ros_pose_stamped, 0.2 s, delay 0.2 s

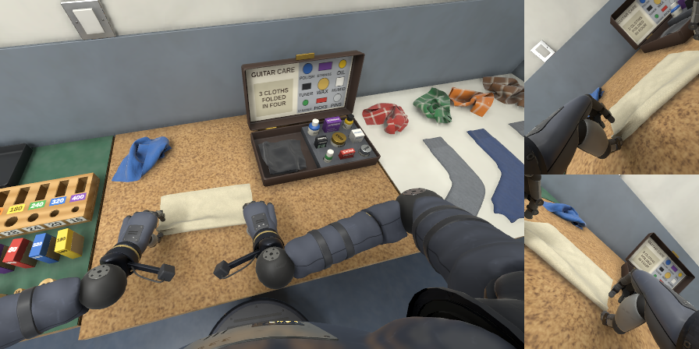R 389 -21 30, 37 -1 -93, 92 13 37, 17, tips 15 24 124, 16 69 125, 6 44 74, -10 40 66, -21 39 59. L 400 230 32, 37 -1 -93, -92 15 -37, 17, tips 15 -25 124, 16 -69 126, 6 -44 74, -10 -40 66, -22 -39 59. Base. Head -8 55. Camera 122 -10 627, 57 -8 -82, -14 -99 0
right_pose: {position: {x: 0.3888, y: -0.0214, z: 0.0304}, orientation: {x: 0.648, y: 0.738, z: 0.122, w: 0.143}}
right_gripper: {position: 0.0170}
right_thumb: {thumb_x: 0.0150, thumb_y: 0.0243, thumb_z: 0.1241}
right_index: {index_x: 0.0155, index_y: 0.0690, index_z: 0.1252}
right_middle: {middle_x: 0.0062, middle_y: 0.0436, middle_z: 0.0740}
right_ring: {ring_x: -0.0101, ring_y: 0.0402, ring_z: 0.0661}
right_little: {little_x: -0.0210, little_y: 0.0387, little_z: 0.0595}
left_pose: {position: {x: 0.4002, y: 0.2295, z: 0.0315}, orientation: {x: -0.639, y: 0.745, z: -0.125, w: 0.142}}
left_gripper: {position: 0.0166}
left_thumb: {thumb_x: 0.0149, thumb_y: -0.0248, thumb_z: 0.1245}
left_index: {index_x: 0.0155, index_y: -0.0692, index_z: 0.1257}
left_middle: {middle_x: 0.0061, middle_y: -0.0436, middle_z: 0.0745}
left_ring: {ring_x: -0.0098, ring_y: -0.0401, ring_z: 0.0659}
left_little: {little_x: -0.0218, little_y: -0.0394, little_z: 0.0592}
base: {forward: 0.0000, left: 0.0000, turn_left: 0.000}
head: {pan: -0.140, tilt: 0.958}

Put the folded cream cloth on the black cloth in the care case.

right_pose: {position: {x: 0.3879, y: -0.0239, z: 0.0666}, orientation: {x: 0.611, y: 0.781, z: 0.079, w: 0.104}}
right_gripper: {position: 0.0235}
right_thumb: {thumb_x: 0.0149, thumb_y: 0.0194, thumb_z: 0.1241}
right_index: {index_x: 0.0150, index_y: 0.0742, index_z: 0.1253}
right_middle: {middle_x: 0.0061, middle_y: 0.0436, middle_z: 0.0741}
right_ring: {ring_x: -0.0103, ring_y: 0.0404, ring_z: 0.0657}
right_little: {little_x: -0.0213, little_y: 0.0393, little_z: 0.0588}
left_pose: {position: {x: 0.3950, y: 0.2305, z: 0.0670}, orientation: {x: -0.599, y: 0.790, z: -0.081, w: 0.104}}
left_gripper: {position: 0.0223}
left_thumb: {thumb_x: 0.0148, thumb_y: -0.0204, thumb_z: 0.1245}
left_index: {index_x: 0.0150, index_y: -0.0732, index_z: 0.1258}
left_middle: {middle_x: 0.0061, middle_y: -0.0435, middle_z: 0.0745}
left_ring: {ring_x: -0.0099, ring_y: -0.0400, ring_z: 0.0659}
left_little: {little_x: -0.0213, little_y: -0.0396, little_z: 0.0587}
head: {pan: -0.143, tilt: 0.957}
